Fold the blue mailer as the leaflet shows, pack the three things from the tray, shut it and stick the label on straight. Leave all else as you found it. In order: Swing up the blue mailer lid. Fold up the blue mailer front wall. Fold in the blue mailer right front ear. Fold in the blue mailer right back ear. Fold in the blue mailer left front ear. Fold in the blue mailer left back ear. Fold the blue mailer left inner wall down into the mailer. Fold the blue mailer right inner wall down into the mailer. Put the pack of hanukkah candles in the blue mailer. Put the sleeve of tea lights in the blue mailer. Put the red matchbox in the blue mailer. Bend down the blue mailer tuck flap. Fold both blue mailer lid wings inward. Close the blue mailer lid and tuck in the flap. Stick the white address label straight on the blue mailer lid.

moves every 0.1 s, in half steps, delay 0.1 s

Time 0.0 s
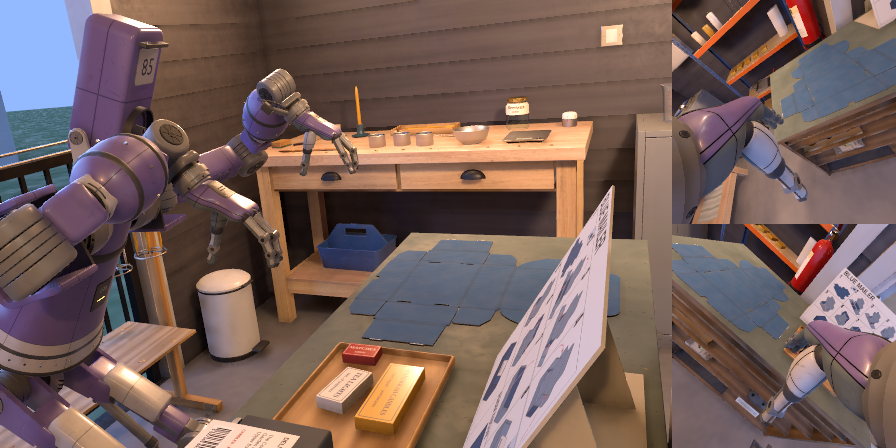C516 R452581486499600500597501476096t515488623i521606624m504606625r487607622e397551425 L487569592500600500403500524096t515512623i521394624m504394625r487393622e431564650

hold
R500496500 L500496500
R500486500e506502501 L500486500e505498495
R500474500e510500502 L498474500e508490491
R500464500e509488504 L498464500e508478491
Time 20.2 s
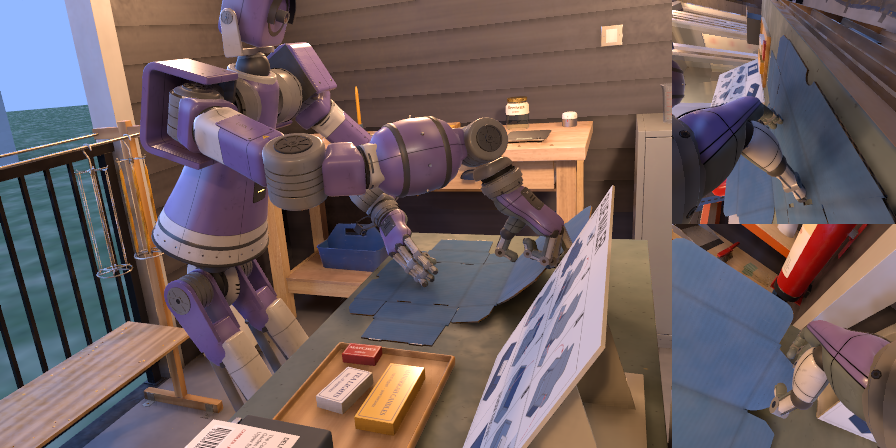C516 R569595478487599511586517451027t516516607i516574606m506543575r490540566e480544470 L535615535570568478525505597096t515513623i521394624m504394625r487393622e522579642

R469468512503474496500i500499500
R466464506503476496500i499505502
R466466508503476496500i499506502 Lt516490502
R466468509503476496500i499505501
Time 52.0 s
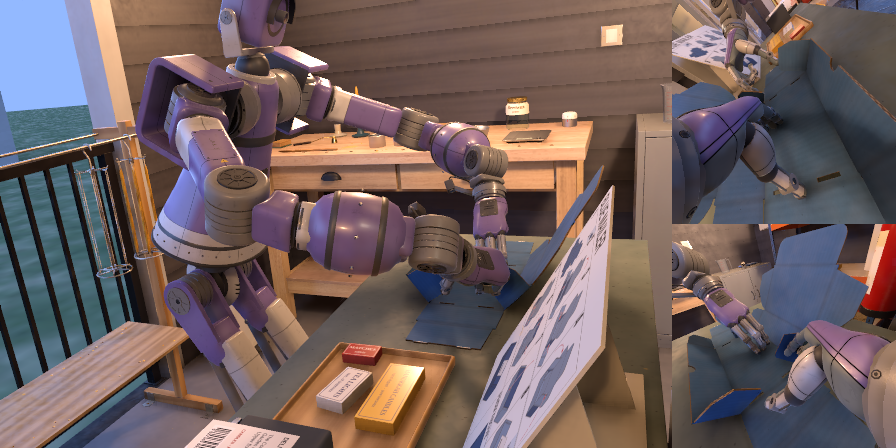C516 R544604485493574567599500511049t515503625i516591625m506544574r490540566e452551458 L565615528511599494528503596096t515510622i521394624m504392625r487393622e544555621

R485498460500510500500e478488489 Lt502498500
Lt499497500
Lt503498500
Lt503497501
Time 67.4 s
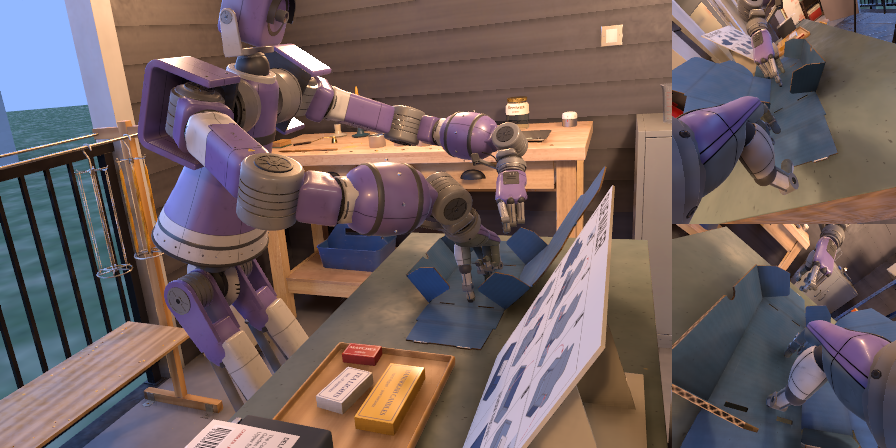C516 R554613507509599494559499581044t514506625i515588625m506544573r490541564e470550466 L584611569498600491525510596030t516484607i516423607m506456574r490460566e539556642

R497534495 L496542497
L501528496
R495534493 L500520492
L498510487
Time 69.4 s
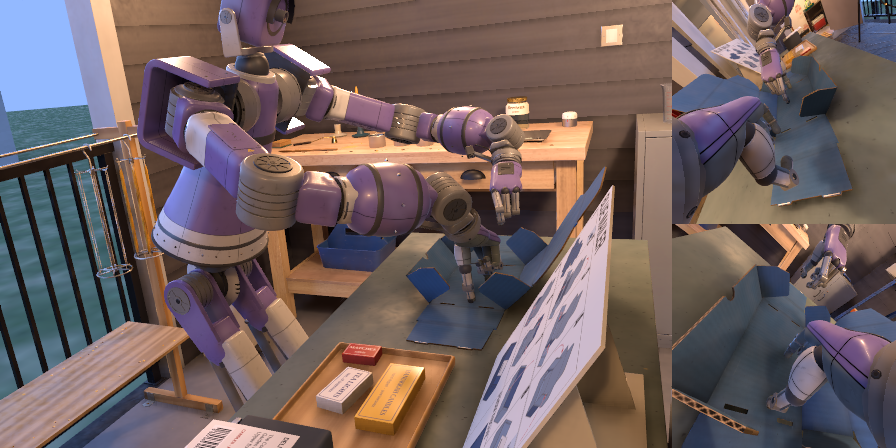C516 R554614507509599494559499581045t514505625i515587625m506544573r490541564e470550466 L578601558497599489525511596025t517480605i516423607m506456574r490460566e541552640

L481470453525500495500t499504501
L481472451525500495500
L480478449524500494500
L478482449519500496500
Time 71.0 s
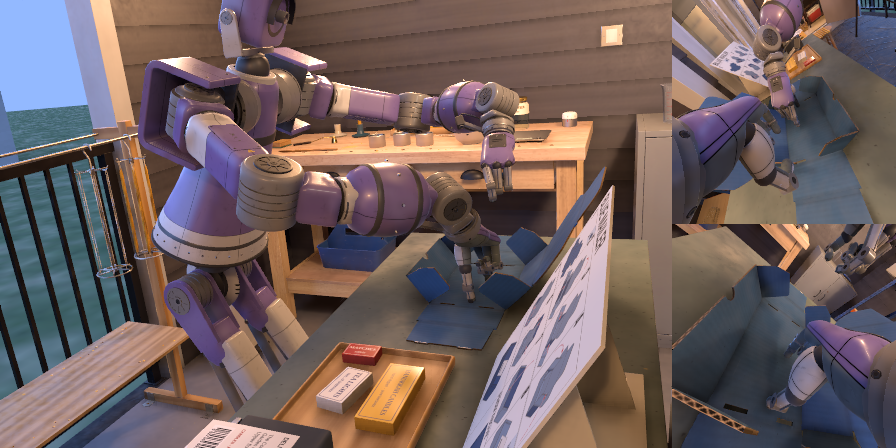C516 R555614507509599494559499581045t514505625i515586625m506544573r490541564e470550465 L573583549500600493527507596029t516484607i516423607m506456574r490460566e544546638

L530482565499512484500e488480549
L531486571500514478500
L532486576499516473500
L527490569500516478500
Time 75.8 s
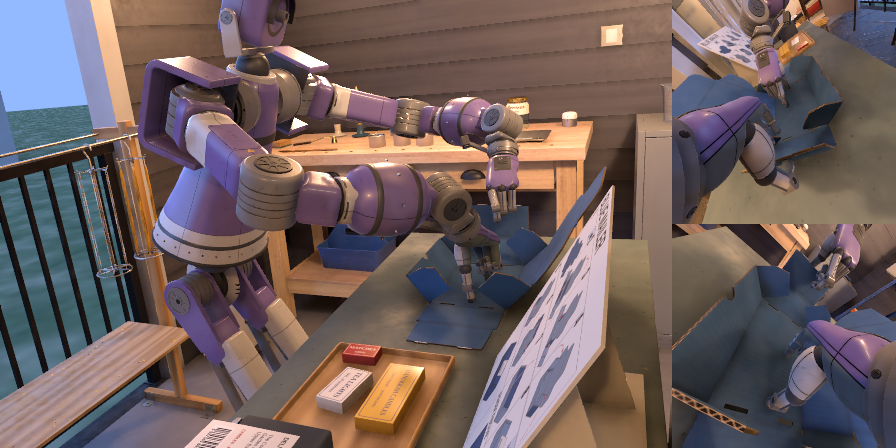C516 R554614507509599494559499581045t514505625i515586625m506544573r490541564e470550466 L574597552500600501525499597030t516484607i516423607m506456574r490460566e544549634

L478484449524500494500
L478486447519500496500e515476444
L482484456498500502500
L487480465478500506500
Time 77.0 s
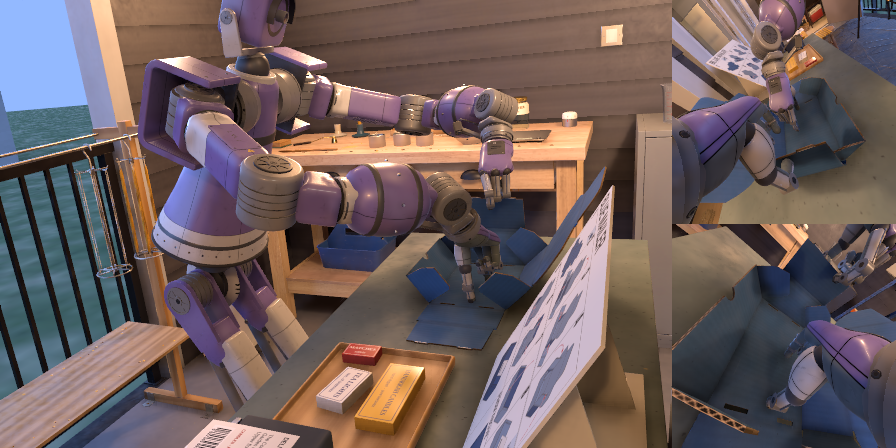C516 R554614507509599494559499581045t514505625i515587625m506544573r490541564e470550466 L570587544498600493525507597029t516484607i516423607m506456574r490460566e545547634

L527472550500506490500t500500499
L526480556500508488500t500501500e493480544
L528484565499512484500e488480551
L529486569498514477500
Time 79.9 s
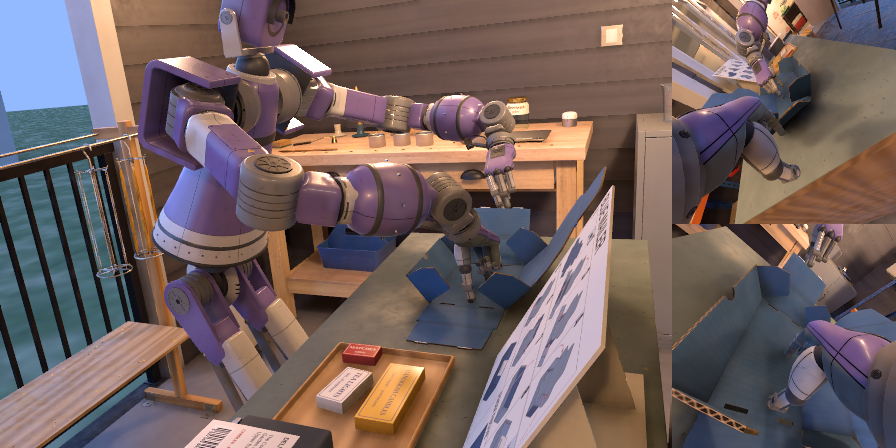C516 R554614507509599494559499581045t514505625i515587625m506544573r490541564e470550466 L585599577516596478540514590027t516482624i516424625m506456573r490460565e535550655

L476484446495500503500t499507500i499494500m500500501r500500501
L473480440493500503500i500494500
L472486435491500502500i500490500
L472498435491500504500i500494500
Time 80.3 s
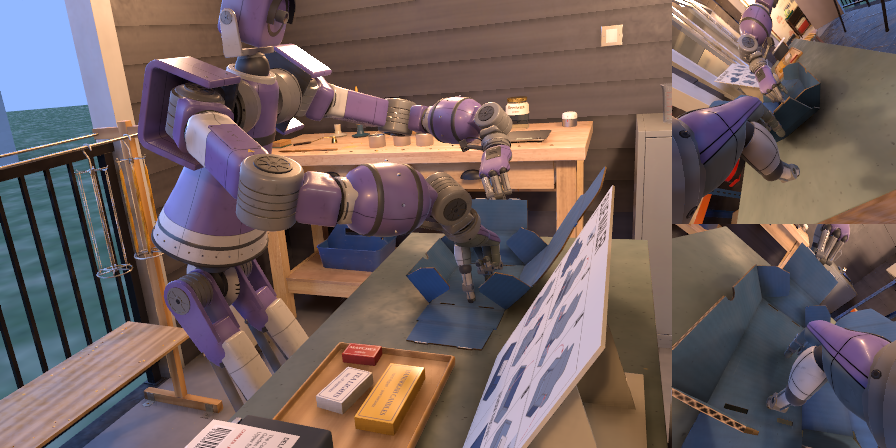C516 R554614507509599494559499581045t514505625i515587625m506544573r490541564e470550466 L579595565515595474540519590037t515488624i515417625m506456574r490460566e536552653

L472506437491500504500e507512477
L474506438493500505500e509508475
L473502440
L482504458500500500500i500499500
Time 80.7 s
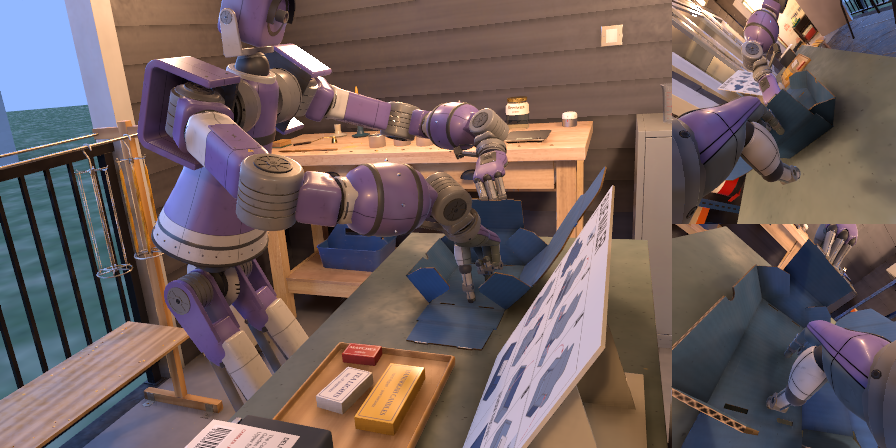C516 R554614507509599494559499581045t514505625i515587625m506544573r490541564e470550466 L572595553512594469540524589038t515489624i515415625m506456574r490460566e538554648

L497504485504500499500
L517502526505500497500i500499500
L533498560505500497500i500500501
L542490576504500499500
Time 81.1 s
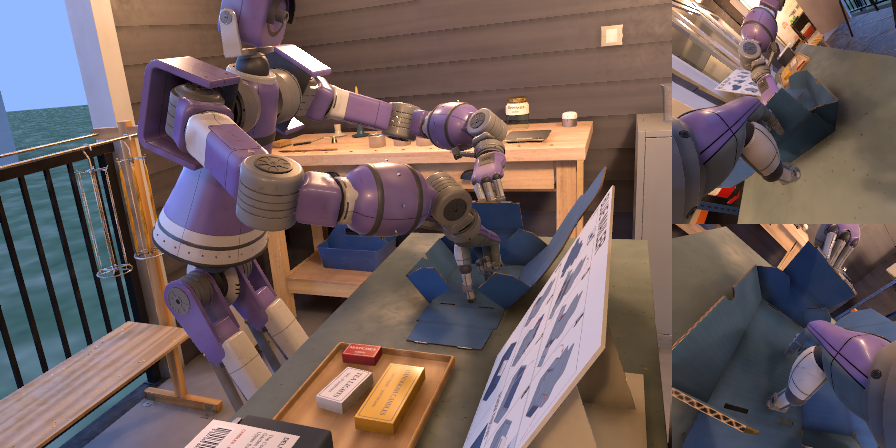C516 R554614507509599494559499581045t514505625i515587625m506544573r490541564e470550466 L574595557514595471540521589039t515490624i515415625m506456574r490460566e537553649

L543478574506500499500i500501500
L538466565507500497500
L532452555507500497500i500501499
L518436530e503464515
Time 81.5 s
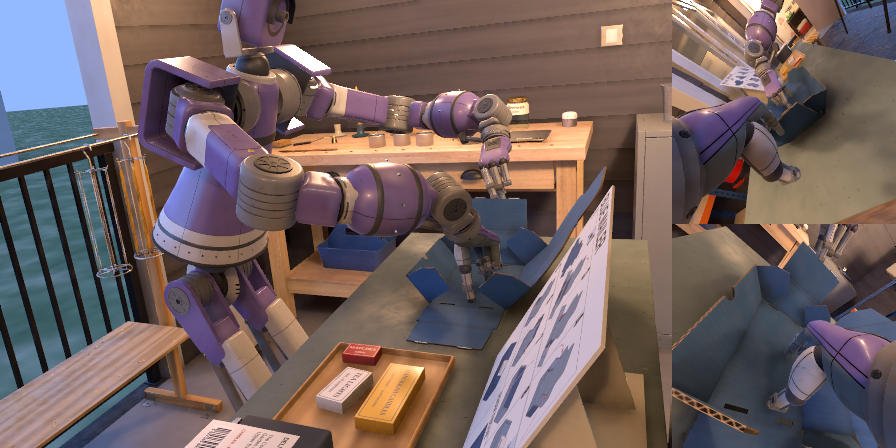C516 R554614507509599494559499581045t514505625i515587625m506544573r490541564e470550466 L582588571516596475540517590038t515490624i515417625m506456574r490460566e536548655

L505428503500500502500e507466505
L500452492
hold
hold
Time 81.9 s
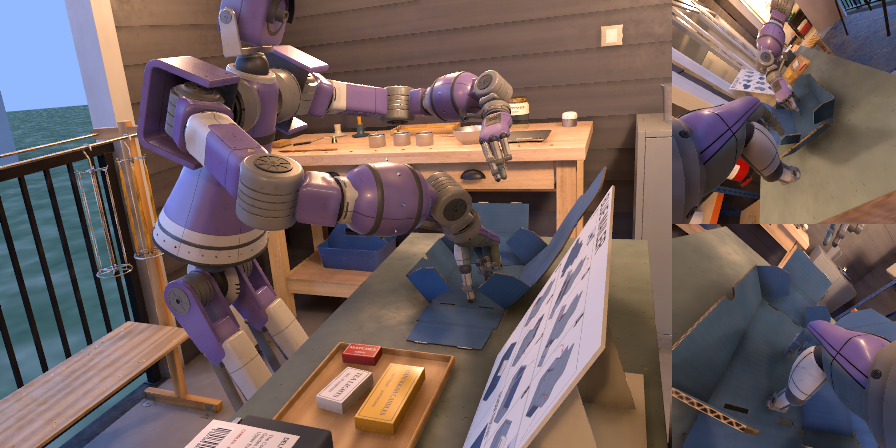C516 R554614507509599494559499581045t514505625i515587625m506544573r490541564e470550466 L582578572515596475540517590038t515490624i515417625m506456574r490460566e537543656

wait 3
L505502497
hold
L505502497
hold
hold
R497504495t501499500 L475482483495492503500
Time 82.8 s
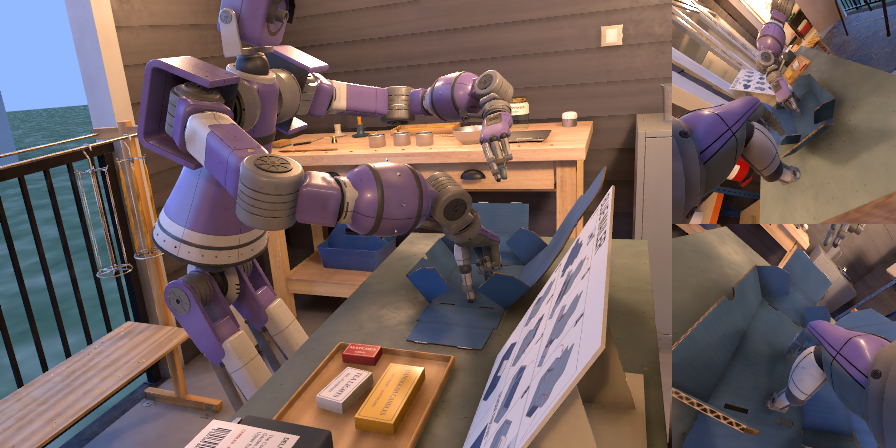C516 R554614507509599494559499581045t514505625i515587625m506544573r490541564e470550466 L582578572515596475540517590038t515490624i515417625m506456574r490460566e537543656

R497474495t501498500i500504500m500500501r500500501e498478489 L445468467489484506500
R498446498t501497500i501503500 L436482453484478507500
R498430500i500503500m500500501r500500501 L443510450480474508500
R498430498500498498500 L453528450478472510500
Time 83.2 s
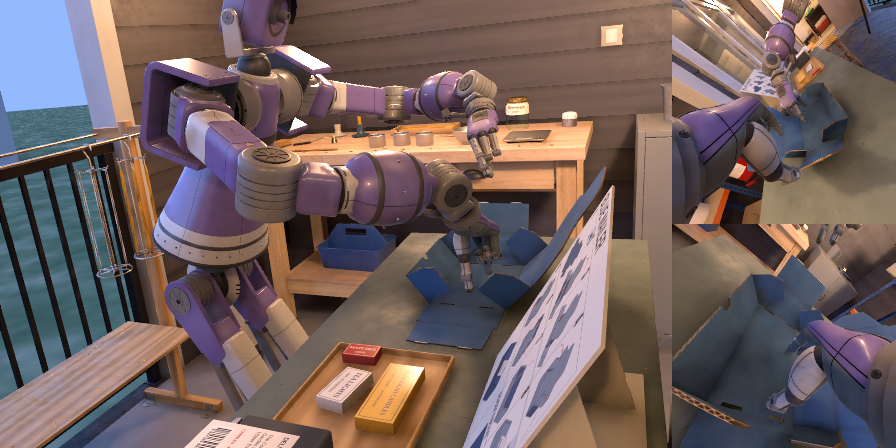C516 R554604506508599494559500581050t515502625i515591625m506544574r490541565e470545463 L571575562515593468526528593038t515490624i515417625m506456574r490460566e533544661

R502434492501494494500t500499500i500501500 L461536451478472510500
R505442474502488490500 L463536452478470510500
R508456459505484487500 L461536451478470510500
R508476449505482483500 L458534453476470509500
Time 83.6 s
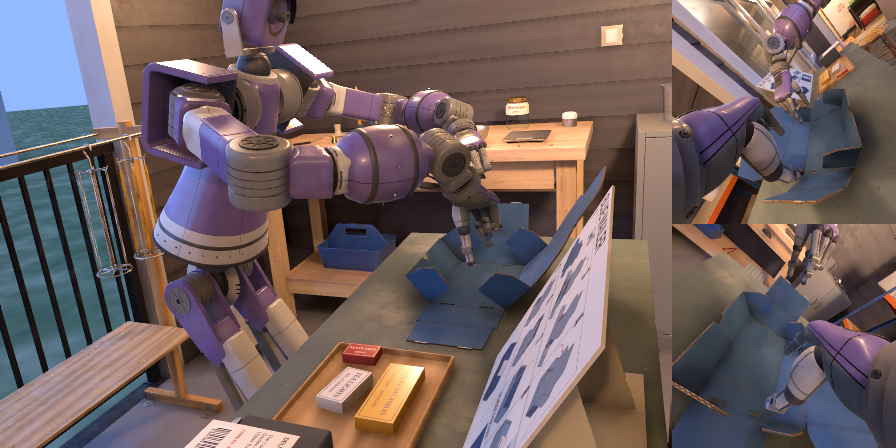C516 R555592501516599496553495585051t515502625i515592625m506544574r490541566e467541461 L563582552517589457503543590038t515490624i515417625m506456574r490460566e530548663

R509492445506482481500 L459534451476472509500e478562489
R511502443505482483500 L459532451478472510500e462596478
R512508441505482483500 L461534451478472510500e440624466
R510524449505480483500 L462534454476470509500e417636455
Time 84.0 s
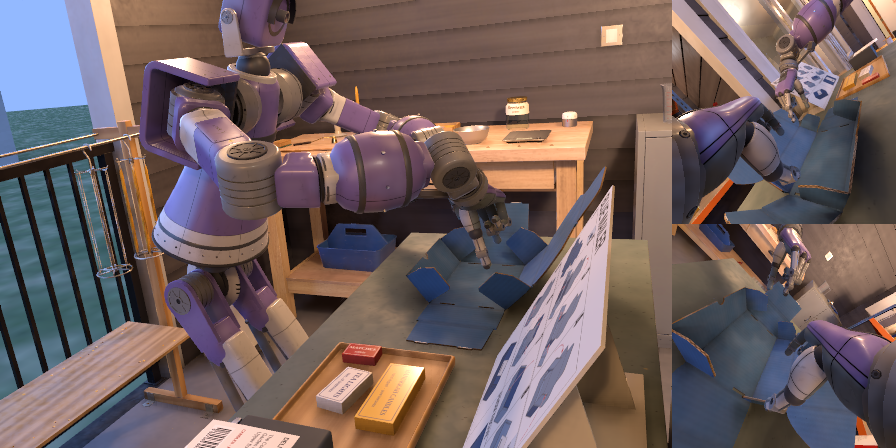C516 R558591490529596503540485590051t515502625i515592625m506544574r490541566e464544461 L554588541521582446483557580038t515490624i515417625m506456574r490460566e523566659

R505534462503482482500 L465534458478470510500e404628448
R503524482502490488500 L480522476487480506500e434578462
R502510492 L494510491e471530482
Le495504497
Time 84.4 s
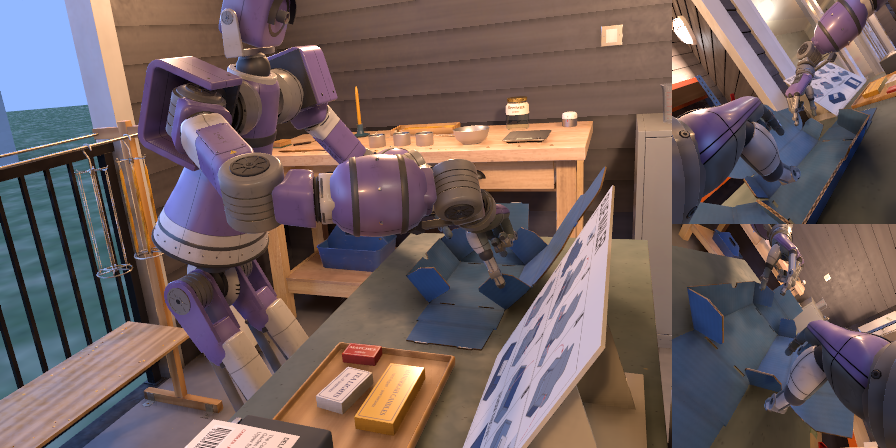C516 R559595485536593508531480593051t515502625i515592625m506544574r490541566e465548462 L549592535525576441469565570038t515490624i515417625m506456574r490460566e510583651

hold
hold
hold
L498500502
L497500504
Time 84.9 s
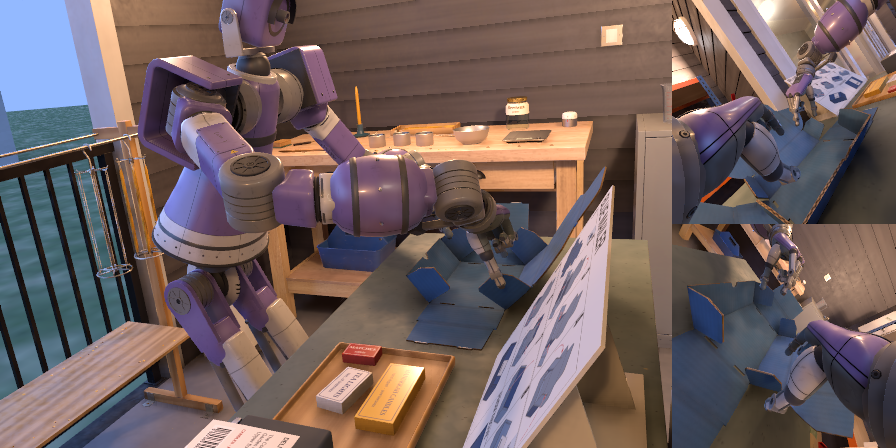C516 R559595485536593508531480593051t515502625i515592625m506544574r490541566e465548462 L550592535525576441469564570038t515490624i515417625m506456574r490460566e510583651

hold
hold
R500506500500498500500i500498500
R500512500t500503498i500493492
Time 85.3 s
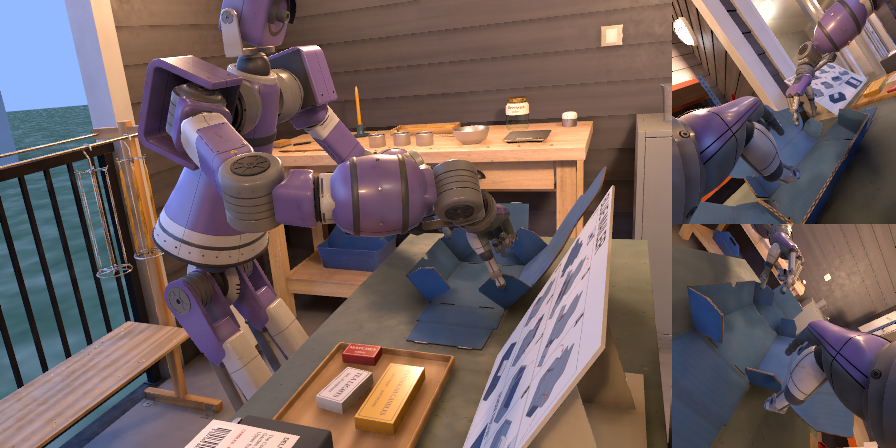C516 R559595485536593508531480593051t515502625i515592625m506544574r490541566e465549462 L549592536525577441469564570038t515490624i515417625m506456574r490460566e509583652

R500516500t501508493i501488484
R500514500t500511485i501489484
R500514500t500510484i501490490
R500514500t501509489i501490497
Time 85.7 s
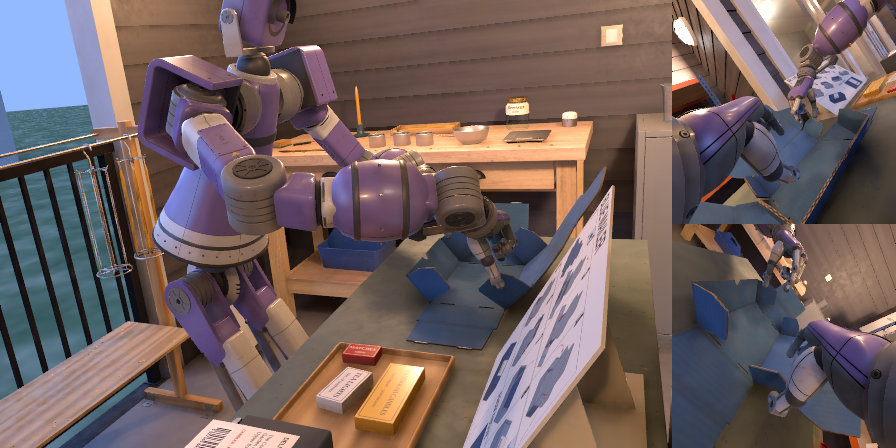C516 R559598485536593508530480593033t515513614i516578609m506544574r490541566e465550463 L549592536525577441469564570038t515490624i515417625m506456574r490460566e509583652

R500514500t502511495
R500514500t502510499i501495500
R500514500t500505500i500499500
R500514500t500502499i501495498m500500499r500500499
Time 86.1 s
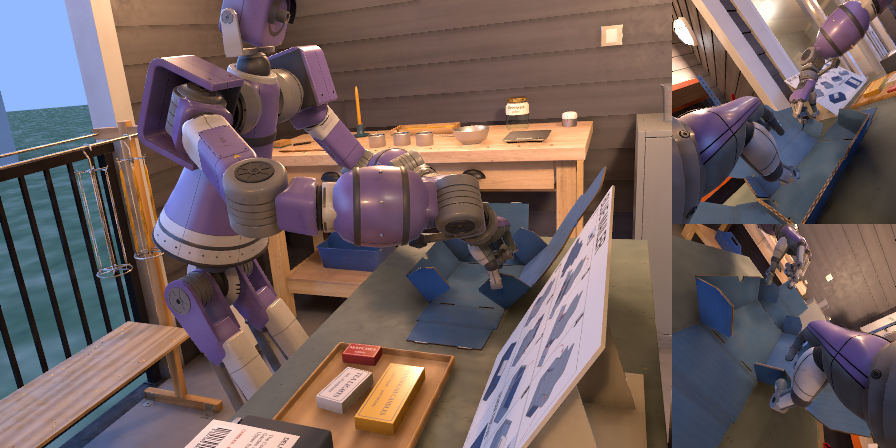C516 R559601485536593508530480593016t517524607i517569608m506544574r490541566e466551464 L549592536525577441469564570038t515490624i515417625m506456574r490460566e509583652

R500514498t499496500i500498500m500500501r500500501
R500514498t500501500m500500501
R500514500t500502499i500498500r500500501
R500514500t501511496i502491496m500500497r500500498
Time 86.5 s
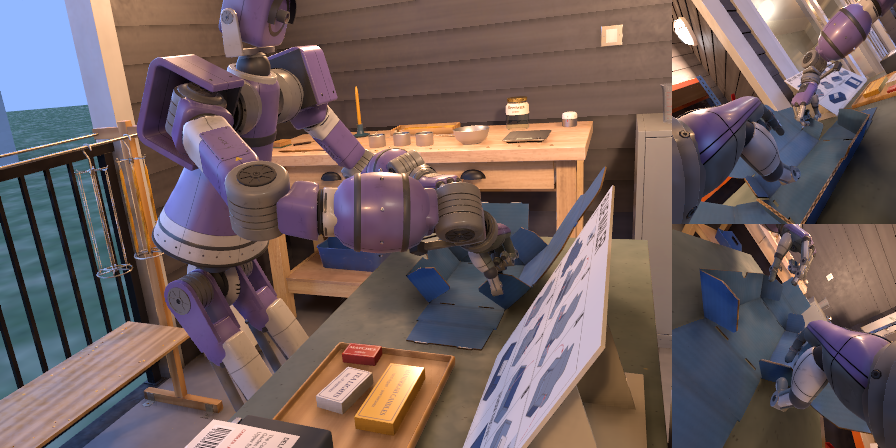C516 R559604484536593508530480593015t517524607i517566607m506543574r490541566e466553464 L549592536525577441469564570038t515490624i515417625m506456574r490460566e509583652

R498508500498498500500t501503500i500500501m499500500r500499500
R500502500t500504499i500497499m500500499r500500499
Rt500497502i499505502m500500502r500500501 L498500500
Rm500500501
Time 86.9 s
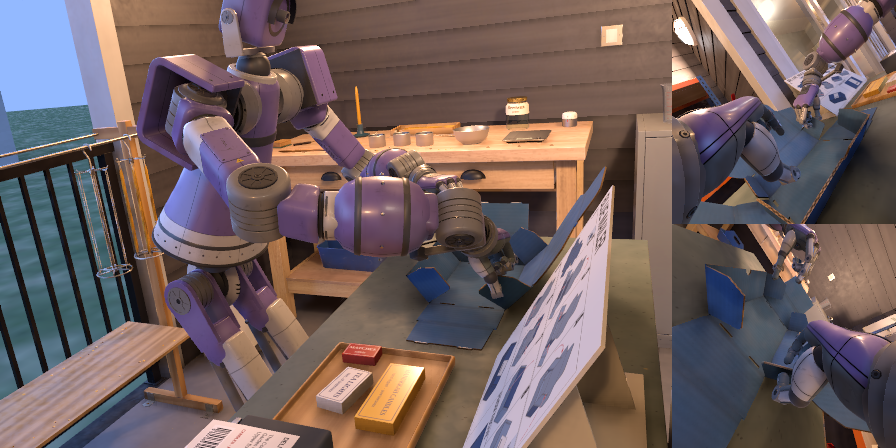C516 R559605484536593508529481594007t517531605i518562606m506543573r490540565e466553465 L549592536525577441469564570038t515490624i515417625m506456574r490460566e509583652

Rt500500501i500499501
Rt500504501i500496501
Rt500505500i500495500
Rt500504500i500495500
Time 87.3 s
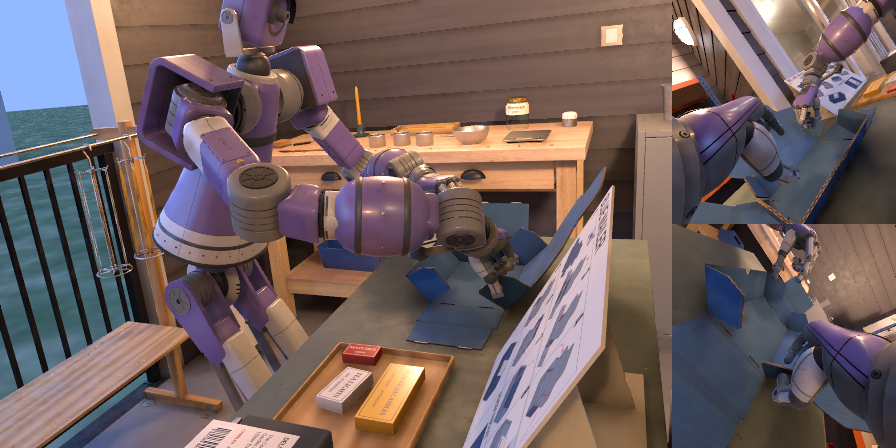C516 R559605484536593508529481594006t517531607i518562608m506543574r490540566e466553465 L549592535525577441469564570038t515490624i515417625m506456574r490460566e509584652

Ri501495500
Rt500497500i501495500
Ri501495500
Ri500495500
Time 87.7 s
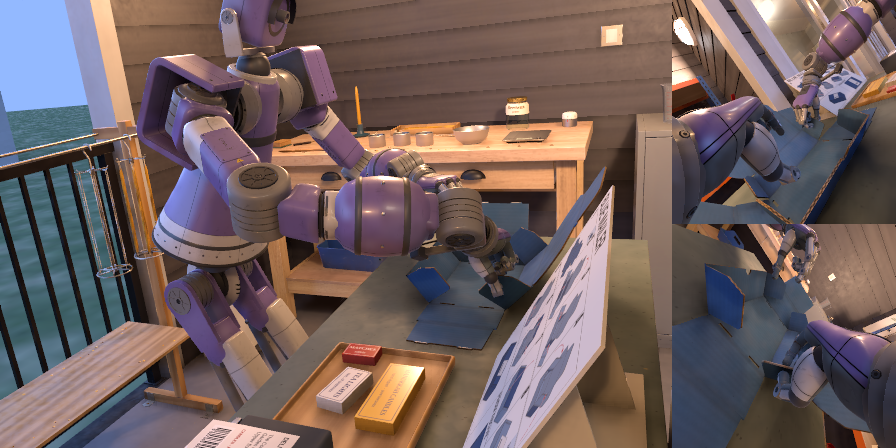C516 R559605484536593508529481594003t517532607i519557608m506543574r490540566e466553465 L549592535525577441469564570038t515490624i515417625m506456574r490460566e509584652

Rt500500499i500499500
Rt501506498i501496497m500500499r500500499
Rt500502500i500497499m500501500r500499500
Rt500504501m500500501r500500501
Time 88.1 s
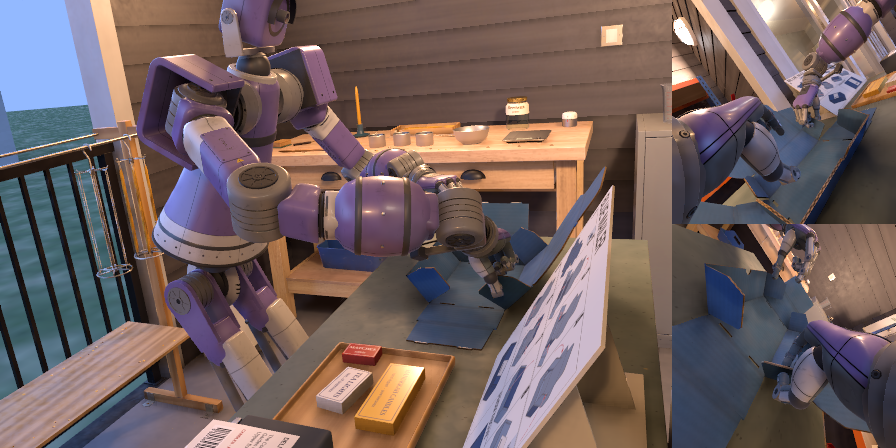C516 R559605484536593508529481594000t518533605i520552607m506543574r490540566e466553465 L549592535525577441469564570038t515490624i515417625m506456574r490460566e509583652

Rt500503499i500498499m500500499r500500499
Rt501510495i502492495m500500497r500500497
Rt502515491i503488491r500500497
Rm500500497r500500497
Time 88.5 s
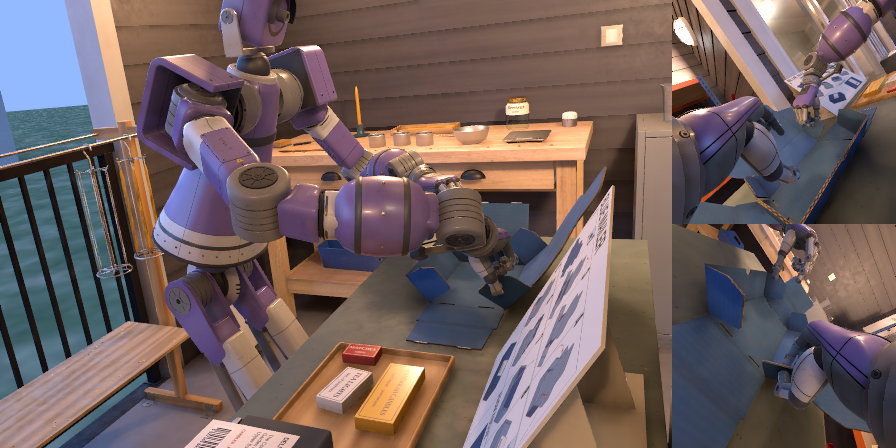C516 R559605484536593508529481594000t518535606i520550606m506544572r490540564e466553465 L549592535525577441469564570038t515490624i515417625m506456574r490460566e509583652

Rt502517491i503486491m500500497r500500497
Rm500500497r500500497
Rm500500497r500500497
Ri503486490m500500497r500501497
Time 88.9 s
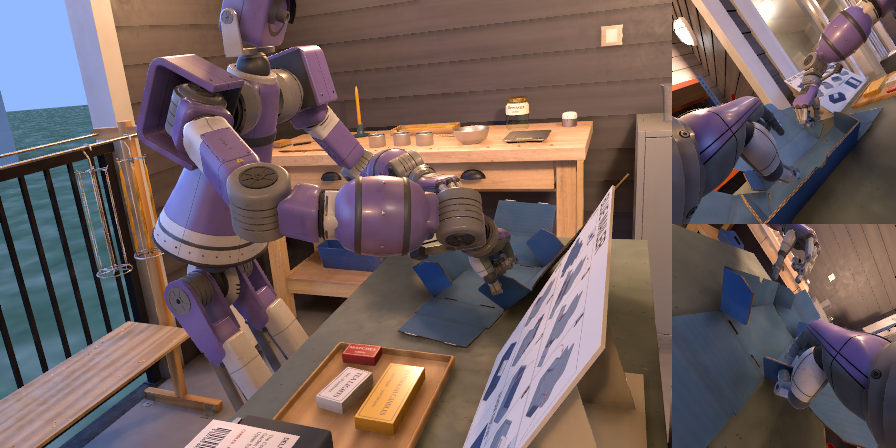C516 R559605484536593508529481594000t518536606i520550607m506545569r490540560e466553465 L549592535525577441469564570038t515490624i515417625m506456574r490460566e509583652

R496504507493506505500e494486491
R491506516482516511500m500500497r500501498
R487508524475520515500
R487510526476520518500m500500497r500501498
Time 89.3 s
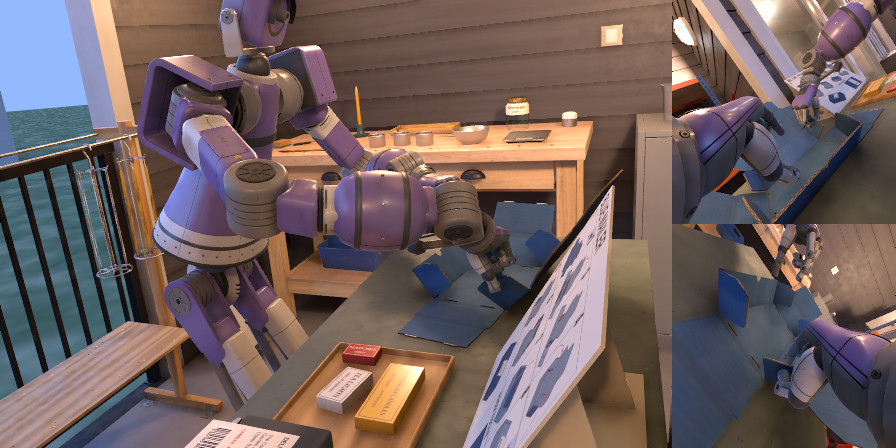C516 R558605486532595497537490592000t518536606i520550607m506545566r490541557e464549462 L549592535525577441469564570038t515490624i515417625m506456574r490460566e509584652

R489510522481520523500
R492512519484520527500
R495512517488520530500
R495514517492520531500
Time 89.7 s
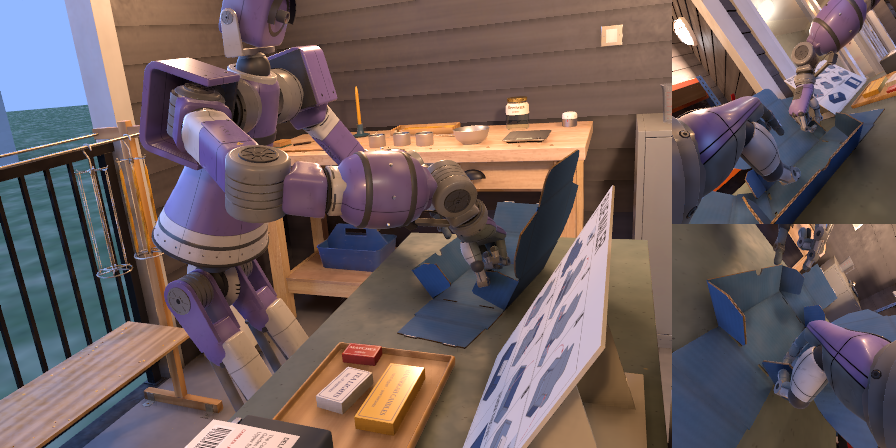C516 R555607490515597481549509586000t519536606i519550607m506545563r490542556e469544463 L549592535525577441469564570038t515490624i515417625m506456574r490460566e509584652

R497514518496522530500
R497516518500524529500
R497518516503524525500
R498520512504518521500
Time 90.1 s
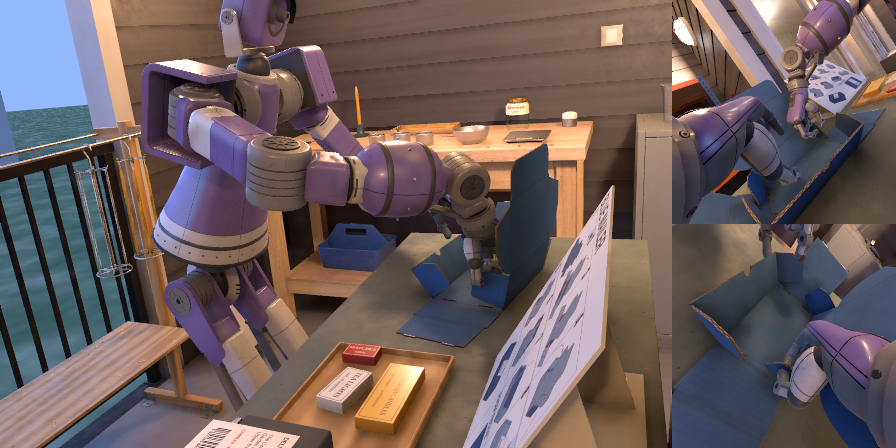C516 R554609494492598480560521577000t520536606i519550607m506545563r490542556e476543467 L549592535525577441469564570038t515490624i515417625m506456574r490460566e509584652

R498524508503512515500
R497530505
R498528502
R498526500
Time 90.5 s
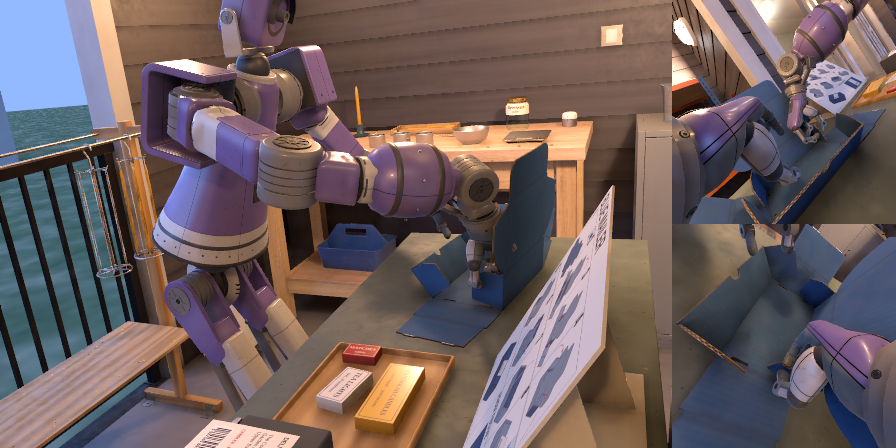C516 R553612495484597482564524573000t520535606i520550606m506545563r490542556e478544469 L549592536525576441469564570038t515490624i515417625m506456574r490460566e509583652

L504502499
hold
hold
R496524499
R491526502
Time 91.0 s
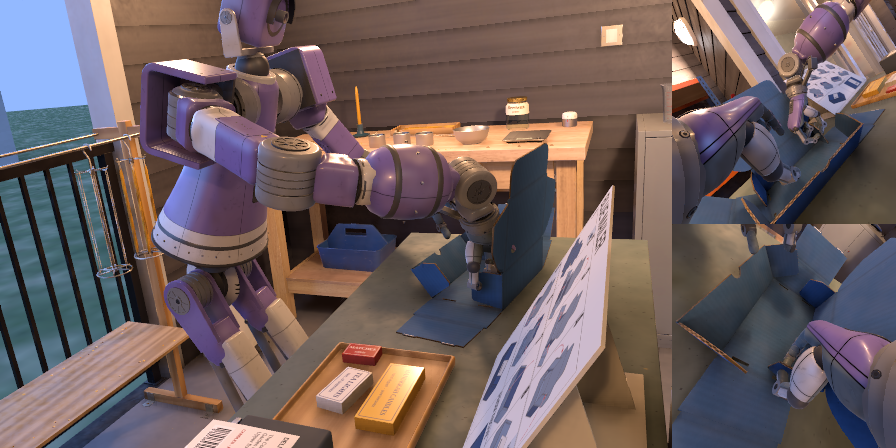C516 R553612495485597482564523573000t520535606i520549605m506545563r490542555e478544468 L549592536525577441469564570038t515490624i515417625m506456574r490460566e509584652

R489528504e502504502
R487528504e502504502
R487526504
hold
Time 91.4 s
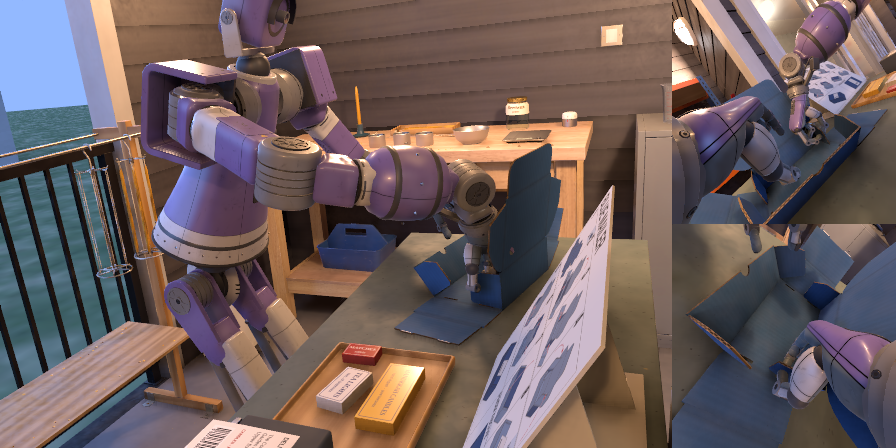C516 R553613496485597482564523573000t519535606i520549605m506545563r490542556e477544468 L549592536525577441469564570038t515490624i515417625m506456574r490460566e509583652

hold
hold
L505498497
L522486484500504500500
L541474469500510500500
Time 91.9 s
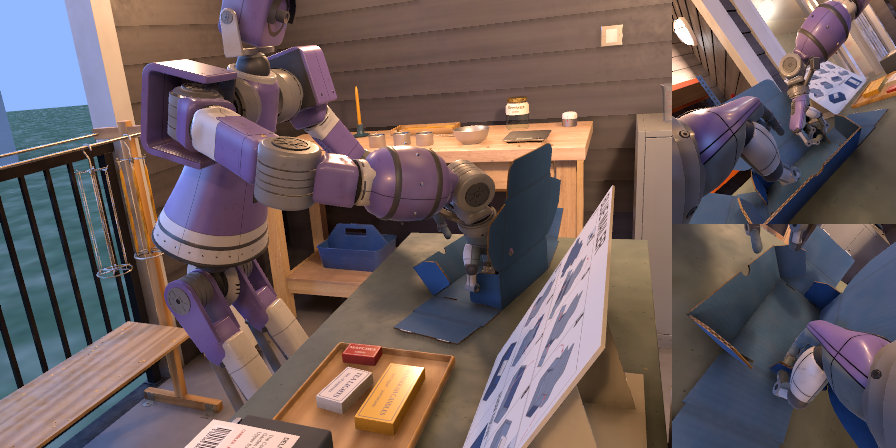C516 R552613496484597482564524573000t519535606i520549605m506545563r490542556e477544468 L549592535525577441470564570038t515490624i515417625m506456574r490460566e511583651

L551468461500514500500
L551468459500514500500
L551466461500514500500
L551466461500514500500
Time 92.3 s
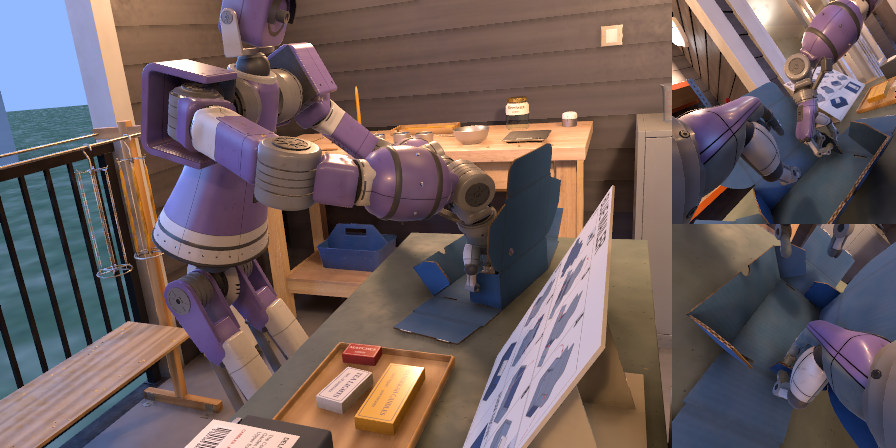C516 R552613496484597482564524573000t519535606i520549605m506545563r490542556e477544468 L559585527519577439476564573038t515490624i515417625m506456574r490460566e527572645

L552466461500514500500
L551468461500514500500
L552472461500512500500
L550480463500508502500
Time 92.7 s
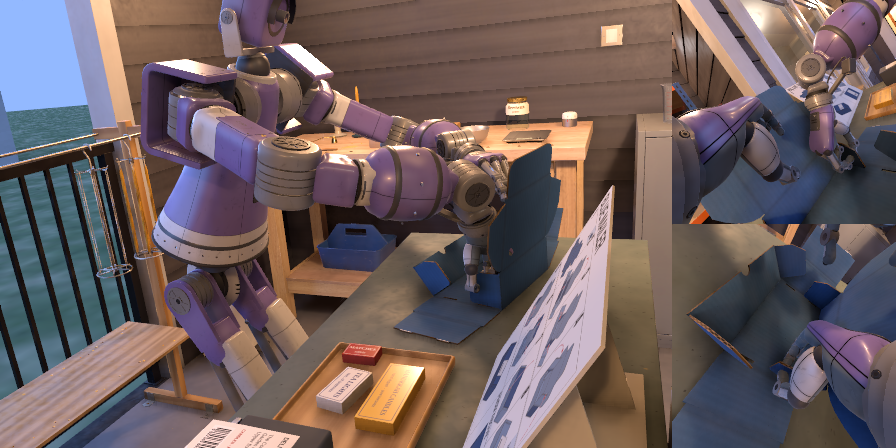C516 R552613496484597482564524573000t519535606i520549605m506545563r490542556e477544468 L569579519513577437484564575038t515490624i515417625m506456574r490460566e541556637

L548492463
L544502462
L539508467
L529508479
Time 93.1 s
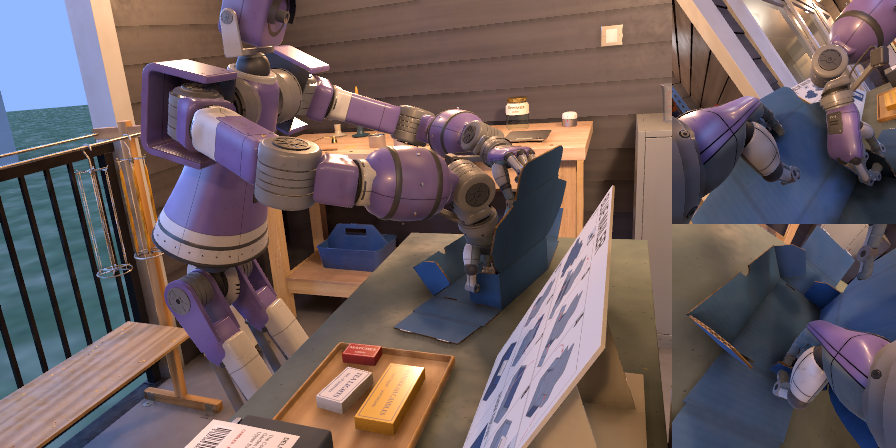C516 R552613496484597483564524573000t519535606i520549605m506545563r490542556e477544468 L579577512511577437486564575037t515490624i515419625m506456574r490460566e543556627

L498504512
L462496548i499497501
L443494570e496462591
L441492570502502498500
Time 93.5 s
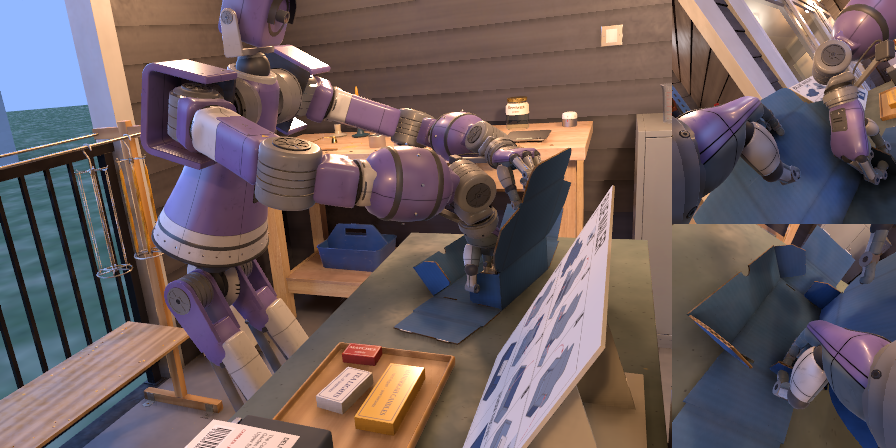C516 R552613496484597483564524573000t519535606i520549604m506545563r490542556e477544468 L576577516511577437486564575038t515489624i515417626m506456574r490460566e542553636

L462492558515510497500
L483494544527516495500i500501499
L497494538533520496500
L499494538534522494500
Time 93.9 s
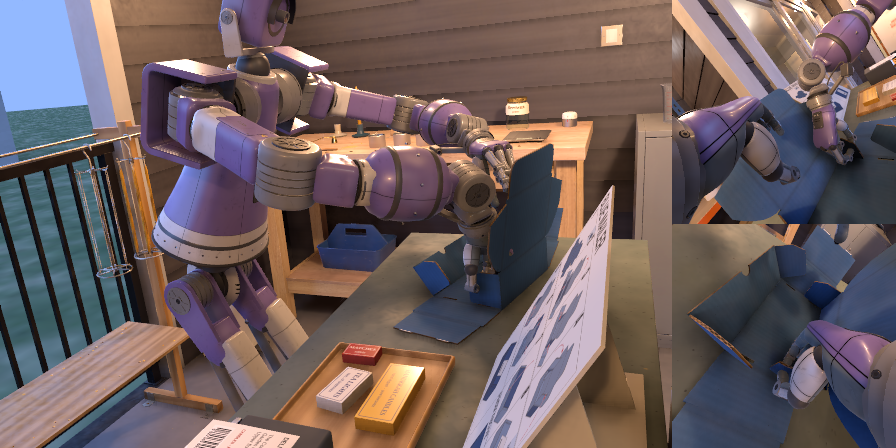C516 R552613496484597483564524573000t519535606i520549604m506545563r490542556e477544468 L569576528510584446493555584038t515489624i515417625m506456574r490460566e542546644

L500492539534522494500
L500494539534520492500
L503494537534520492500
L503496537534518494500
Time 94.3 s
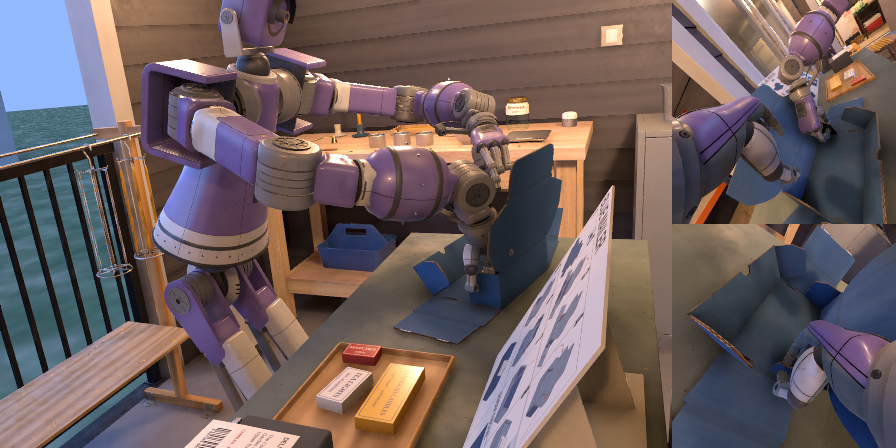C516 R552613496484597483564524573000t519535606i520549604m506545563r490542556e477544468 L569575537507594466509533594038t515489624i515417625m506456574r490460566e544540644

L502498523521512496500
Le505484495
hold
hold
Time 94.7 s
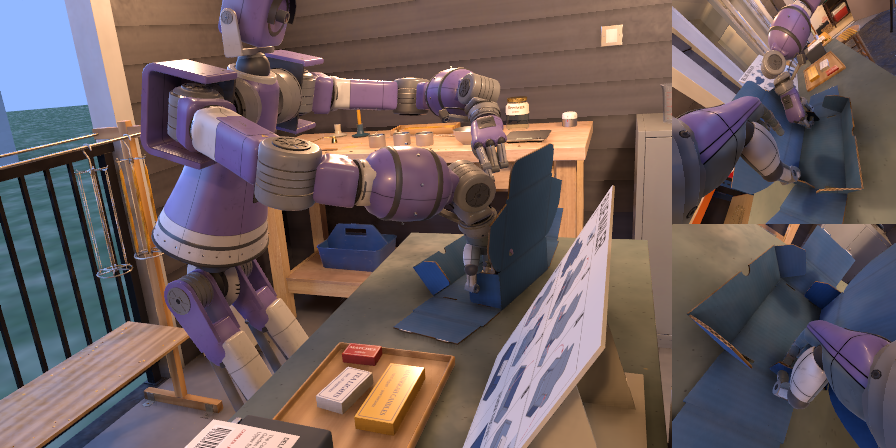C516 R552613496484597483564524573000t519535606i520549604m506545563r490542556e477544468 L569575542508597478517521596038t515489624i515417625m506456574r490460566e545536643

L525508527502504500500
L548516558502508498500
L559520573503512496500
L559522573503512496500
